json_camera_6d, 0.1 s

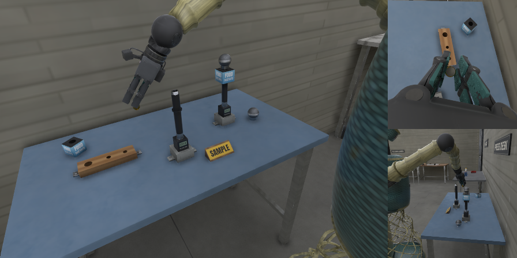R -195 -99 726, -53 74 43, -5 -53 85, 21. Base. Camera 526, -6 -85 -53
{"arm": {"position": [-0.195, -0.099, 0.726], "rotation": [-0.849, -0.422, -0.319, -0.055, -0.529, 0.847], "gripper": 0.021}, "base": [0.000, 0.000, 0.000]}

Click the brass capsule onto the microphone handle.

{"arm": {"position": [-0.155, -0.129, 0.708], "rotation": [-0.849, -0.487, -0.204, 0.109, -0.540, 0.835], "gripper": 0.009}, "base": [0.000, 0.000, 0.000]}
